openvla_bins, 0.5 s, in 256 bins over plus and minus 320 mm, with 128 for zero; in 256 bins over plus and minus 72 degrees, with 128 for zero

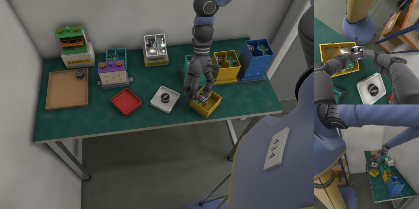R 169 -33 1024, 1 90 44, -77 29 -57, 41, tips 0 -50 176, 15 1 170, -15 27 178. Base. Camera 980, -1 -52 -85

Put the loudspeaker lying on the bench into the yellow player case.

136 131 135 123 133 125 45 128 128 128 128 128 128 128 128 128 128 128 128
